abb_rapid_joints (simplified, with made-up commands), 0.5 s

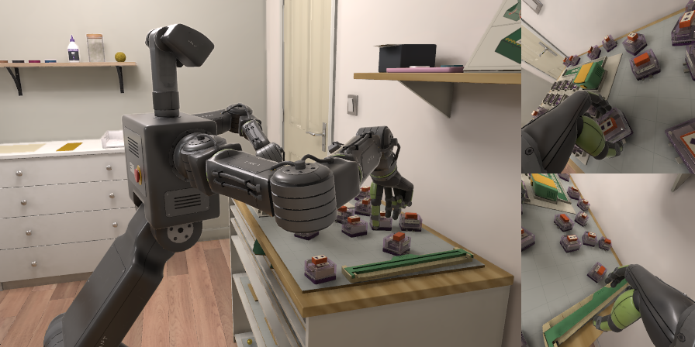R joints 104 89 -96 119 87 -61 12, 422 -357 1000, 0 0 -100, 94 35 0, 66, tips 15 6 125, 24 87 125, 6 88 125, -10 40 66, -21 39 59. L joints 96 15 -107 117 60 -98 131, 414 36 901, 0 0 -100, -89 -46 0, 63, tips 16 -8 124, 24 -86 126, 7 -86 126, -10 -40 66, -22 -39 59. Torso joints 397. Base. Camera -258 -1013 1339, 46 85 -24, 88 -48 -1
T_ROB_R: MoveAbsJ [104.1,88.6,-95.9,119.2,86.7,-60.6,11.9], v10, fine, tool0;
T_ROB_R: g_MoveTo 66.2;
T_ROB_R: Set_thumb [15.1,6.3,124.5];
T_ROB_R: Set_index [23.9,87.3,125.2];
T_ROB_R: Set_middle [6.1,87.7,125.3];
T_ROB_R: Set_ring [-10.0,40.4,65.6];
T_ROB_R: Set_little [-21.2,39.5,59.1];
T_ROB_L: MoveAbsJ [95.6,14.8,-106.8,117.0,59.8,-98.1,131.0], v10, fine, tool0;
T_ROB_L: g_MoveTo 63.3;
T_ROB_L: Set_thumb [15.5,-7.7,123.9];
T_ROB_L: Set_index [23.8,-85.8,125.8];
T_ROB_L: Set_middle [6.7,-86.3,125.7];
T_ROB_L: Set_ring [-10.0,-39.9,66.1];
T_ROB_L: Set_little [-21.6,-39.0,59.4];
Set_torso [396.8];
Set_base [0.0,0.0,0.0];

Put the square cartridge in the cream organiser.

T_ROB_R: g_MoveTo 66.4;
T_ROB_R: Set_thumb [15.2,6.4,124.6];
T_ROB_R: Set_index [23.8,87.1,125.2];
T_ROB_R: Set_middle [6.1,88.3,125.4];
T_ROB_R: Set_ring [-10.1,40.3,65.6];
T_ROB_R: Set_little [-21.0,39.8,58.6];
T_ROB_L: MoveAbsJ [95.7,15.1,-106.9,117.4,59.4,-97.6,130.0], v10, fine, tool0;
T_ROB_L: g_MoveTo 46.6;
T_ROB_L: Set_thumb [14.5,-14.7,124.9];
T_ROB_L: Set_index [23.8,-75.3,125.3];
T_ROB_L: Set_middle [6.7,-76.7,125.2];
T_ROB_L: Set_ring [-10.2,-40.4,65.5];
T_ROB_L: Set_little [-21.6,-39.1,59.5];
Set_base [-0.2,0.0,0.0];
